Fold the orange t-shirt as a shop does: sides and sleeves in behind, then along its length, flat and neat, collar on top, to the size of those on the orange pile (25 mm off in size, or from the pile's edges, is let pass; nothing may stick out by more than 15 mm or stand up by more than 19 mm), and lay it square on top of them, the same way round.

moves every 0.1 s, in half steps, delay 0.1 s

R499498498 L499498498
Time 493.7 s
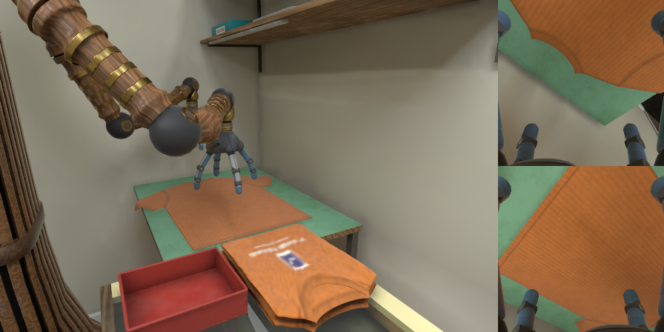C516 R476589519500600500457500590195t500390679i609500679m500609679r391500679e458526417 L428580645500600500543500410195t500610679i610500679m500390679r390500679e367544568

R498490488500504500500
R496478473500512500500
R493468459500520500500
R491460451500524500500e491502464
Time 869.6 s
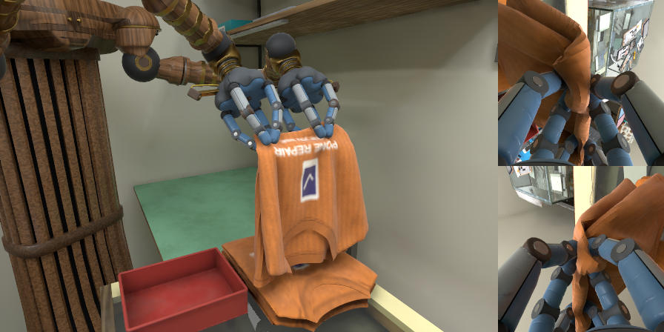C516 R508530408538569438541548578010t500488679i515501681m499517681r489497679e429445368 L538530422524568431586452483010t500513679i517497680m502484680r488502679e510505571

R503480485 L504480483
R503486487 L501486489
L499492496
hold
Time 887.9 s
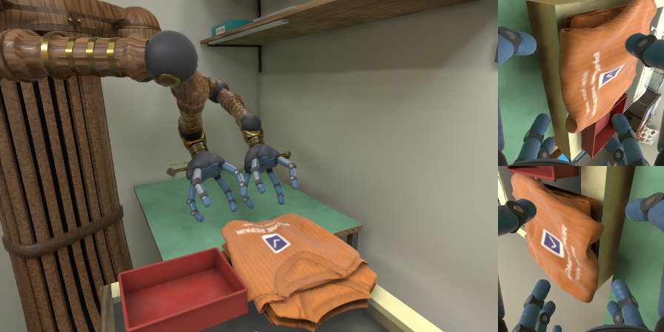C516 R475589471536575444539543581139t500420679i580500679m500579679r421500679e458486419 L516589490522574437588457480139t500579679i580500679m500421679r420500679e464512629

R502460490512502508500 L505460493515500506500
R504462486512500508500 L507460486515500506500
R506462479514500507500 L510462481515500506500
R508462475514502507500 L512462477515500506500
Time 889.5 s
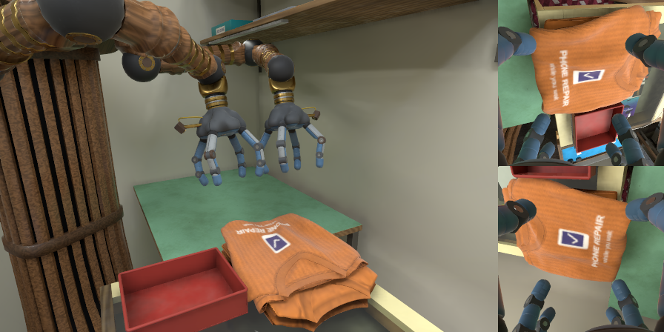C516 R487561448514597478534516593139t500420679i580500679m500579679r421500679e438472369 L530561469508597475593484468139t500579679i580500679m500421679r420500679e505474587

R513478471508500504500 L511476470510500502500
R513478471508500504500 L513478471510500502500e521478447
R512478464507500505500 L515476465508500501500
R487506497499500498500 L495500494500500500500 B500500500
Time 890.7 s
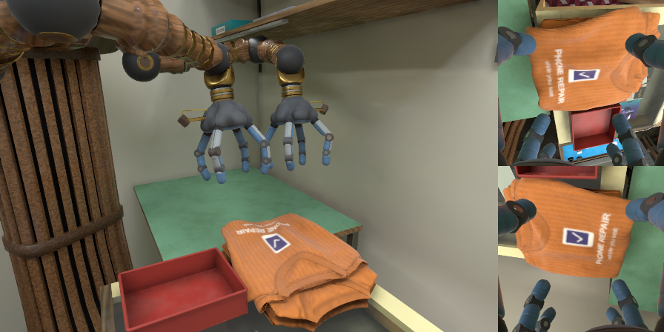C516 R488558444513598482534512593140t500420679i580500679m500579679r421500679e435472364 L531559465505598479594488467139t500579679i580500679m500421679r420500679e507477582

hold
hold
hold
hold
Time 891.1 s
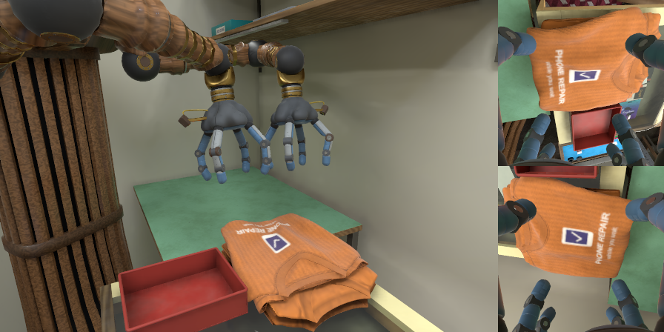C516 R488558446512598482533513593140t500420679i580500679m500579679r421500679e435472365 L532559466505597478594488468139t500579679i580500679m500421679r420500679e507478583

L496498498e502516499
Le501538502
Le504558499
Re503500503 Le502566496
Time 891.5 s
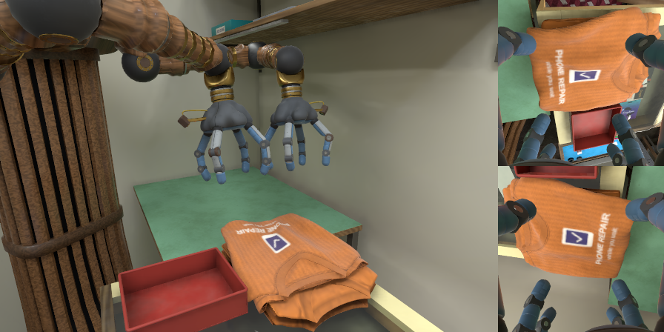C516 R488558445513598482533513593140t500420679i580500679m500579679r421500679e435473365 L531559466506597478594487468139t500579679i580500679m500421679r420500679e507484583

Le501566494
Le499566493
Le498564491
Le497566487
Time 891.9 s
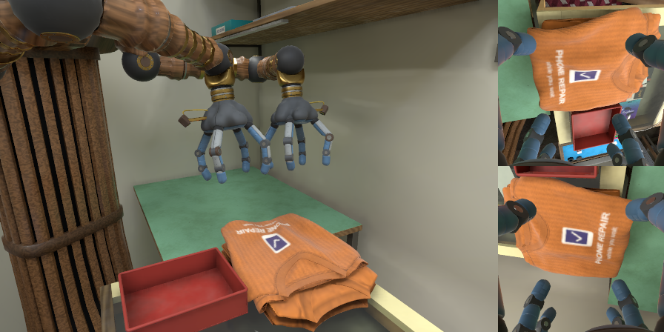C516 R488558445513598482533513593140t500420679i580500679m500579679r421500679e435472365 L532559466505597478594488468139t500579679i580500679m500421679r420500679e506498583

Le497560484
Le496558483
hold
hold
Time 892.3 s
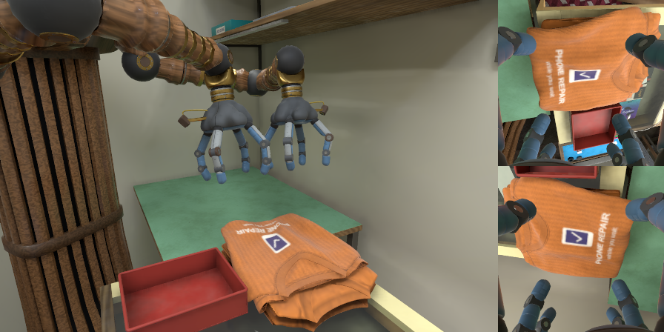C516 R488558445513598482533513593140t500420679i580500679m500579679r421500679e435472365 L531559466505597478594488468139t500579679i580500679m500421679r420500679e505509581

hold
R503500485501500502500 L503498485503500500500
R510500471504500502500 L510498471506500501500
R517502460505500503500 L514500460507500502500
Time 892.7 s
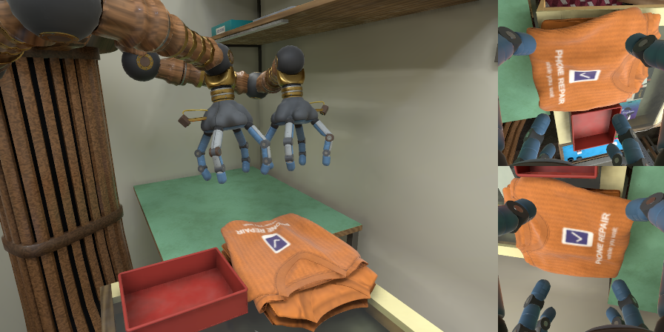C516 R489558444512598483533512593140t500420679i580500679m500579679r421500679e434473363 L532559464505598480594488468139t500579679i580500679m500421679r420500679e507508577

R518502456505502503500 L517502455507500502500
R520500455505502503500 L519500454507500499500
R519500454507500502500e477510472 L519498454507500499500
R520502452508500504500e478512474 L520500452508500501500
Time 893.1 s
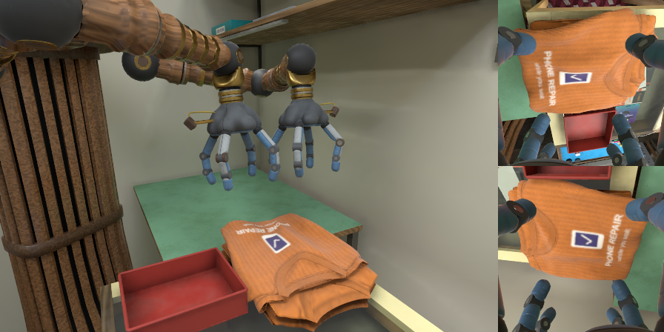C516 R494559434509599487534509594140t500420679i580500679m500579679r421500679e429475357 L537560455504599485594492467139t500579679i580500679m500421679r420500679e512505564

R522502448507500505500e479510478 L521500449508500501500
R522502448507500505500 L522500448507500499500
R522502448507502505500 L522500448507500499500
R523500450507502502500 L522498448508500501500
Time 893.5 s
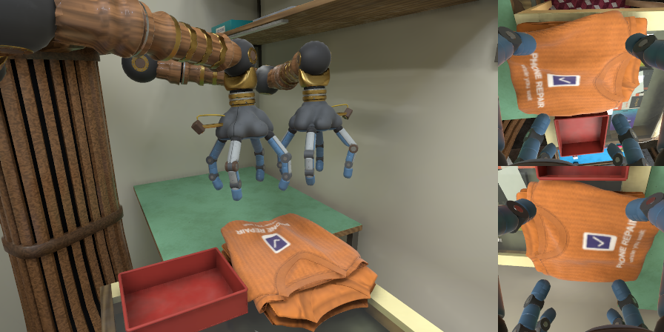C516 R499560424505600493533505594140t500420679i580500679m500579679r421500679e425478352 L542560444502600491594495466139t500579679i580500679m500421679r420500679e516502549

R520504452507500502500 L519502451508500501500
R520502455505500503500 L519500454507500499500e503482428
R517500458505500503500 L517500458506500501500e501480432
R515500465504500502500 L515500465504500499500e499490439
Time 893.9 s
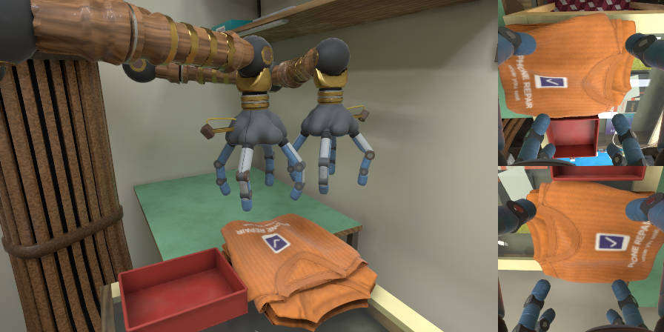C516 R505561413502600498533502594140t500420679i580500679m500579679r421500679e422480349 L547561434500600498594499466139t500579679i580500679m500421679r420500679e517498534

R511502470504502502500 L511500470504498499500e497498446
R507498484 L506498482e498496463
R501498494500500500500
hold
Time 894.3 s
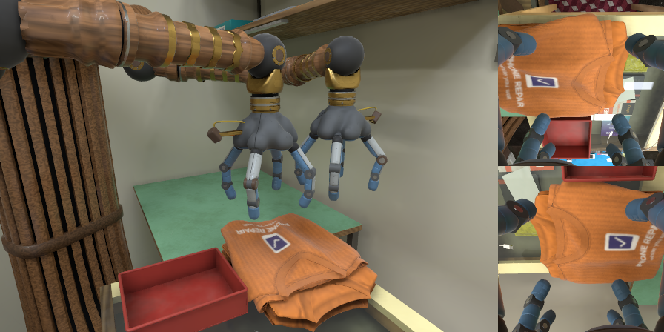C516 R507561408500600500534500594140t500420679i580500679m500579679r421500679e421481348 L550561428500600500594501467139t500579679i580500679m500421679r420500679e516497527

hold
hold
hold
R497506497500492500500 L497504497500504500500
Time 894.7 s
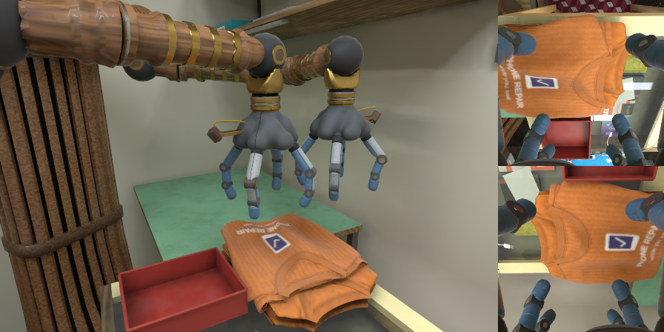C516 R507561408500600500534500594140t500420679i580500679m500579679r421500679e421481348 L550561428500600500594500467139t500579679i580500679m500421679r420500679e516497528

R496512495500486500500 L496510493500508500500
R494516492500482500500 L497514490500510500500
R494516492500480500500 L497516490500510500500
R492518491500478500500 L494518489500512500500
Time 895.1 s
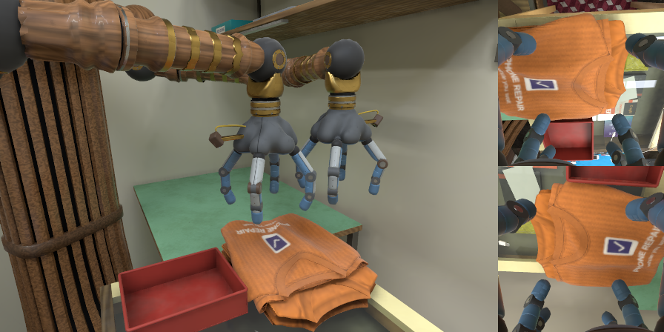C516 R507564407500600500523500597140t500420679i580500679m500579679r421500679e421484348 L550564427500600500592500461139t500579679i580500679m500421679r420500679e516499526

R492520491499476498500 L494520487500514500500
R494522489499474498500e497512497 L497520487500512497500
R493522488500474500500e499508496 L497522487500512497500
R493520488500474500500 L495522488500514500500
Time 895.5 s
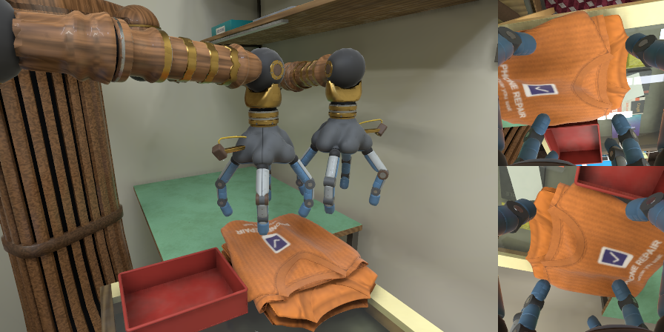C516 R506569404500600500504500600140t500420679i580500679m500579679r421500679e419486347 L550569424500600500588500453139t500579679i580500679m500421679r420500679e515501523

R492520491500474500500 L495522488500514500500
R492522491500474500500 L495522488499514498500
R492522491500474500500 L495522488499514498500
R492522491500474500500 L497520487500512500500
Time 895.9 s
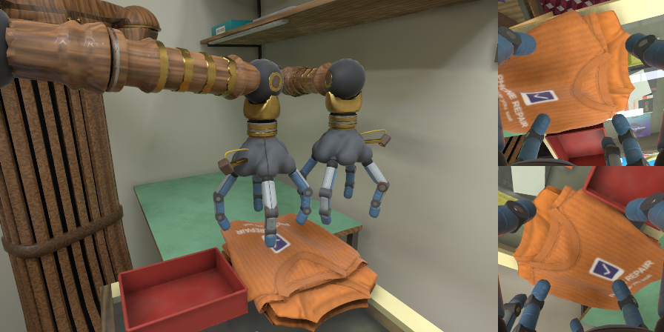C516 R505574402500600500484500599140t500420679i580500679m500579679r421500679e418489345 L549574421500600500582500443139t500579679i580500679m500421679r420500679e515504520

R494520489500476500500 L497518487500512500500
R494518489500478500500 L495518488500512500500e493504479
R494518492500478497500 L495516491499510498500
R495516494500482497500 L496514493499510498500
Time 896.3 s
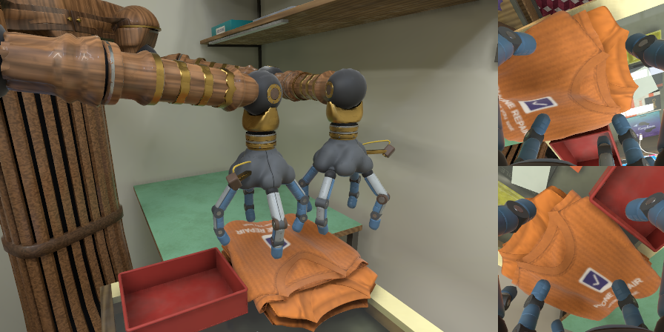C516 R504579399500600500464500593140t500420679i580500679m500579679r421500679e416491344 L549579418500600500576500435139t500579679i580500679m500421679r420500679e514505517

R495514497500484500500 L498512494500508500500
R496506498 L497506497500504500500
L497502500
hold
